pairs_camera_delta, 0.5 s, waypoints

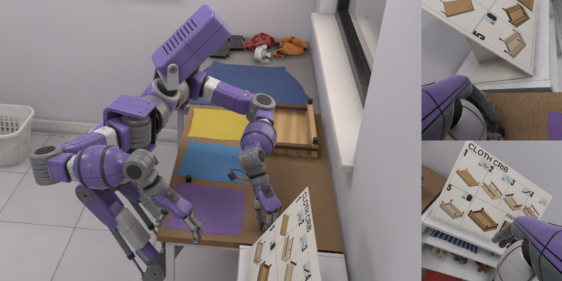R -88 243 1496, -4 85 53, 94 21 -26, 96, tips 15 -12 123, 21 106 124, 4 106 125, -13 107 122. L 175 276 1800, -3 85 53, -57 -45 69, 14, tips 15 -31 124, 24 -58 125, 7 -60 125, -10 -41 61. Base. Camera 1209, 3 -85 -53

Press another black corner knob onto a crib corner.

L: position x=+2 y=-15 z=-6 rotation rx=+0.4 ry=-0.6 rz=+0.0 grip=-13 thumb thumb_x=+1 thumb_y=-12 thumb_z=-4 index index_x=-1 index_y=+6 index_z=-2 middle middle_x=+0 middle_y=+7 middle_z=-3 ring ring_x=+0 ring_y=-1 ring_z=-4
